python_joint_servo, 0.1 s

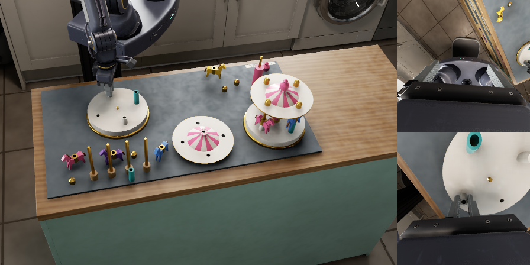R joints 74 5 17 130 -24 30 -60, 193 -441 67, 0 1 -100, 35 -94 -1, 17. L joints -54 9 -7 84 -13 102 46, 304 55 423, 0 0 -100, 0 -100 0, 110. Torso joints 583. Base. Camera 919 -1418 1276, -24 60 -76, 90 42 6
right.servo_j([1.297, 0.090, 0.292, 2.267, -0.413, 0.528, -1.039])
right.gripper.move(0.017)
left.servo_j([-0.938, 0.158, -0.114, 1.462, -0.222, 1.779, 0.805])
left.gripper.move(0.110)
torso.move(0.583)
base.move(0.000, 0.000, 0.000)

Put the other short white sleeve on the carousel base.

right.servo_j([1.296, 0.093, 0.291, 2.269, -0.417, 0.526, -1.035])
right.gripper.move(0.029)
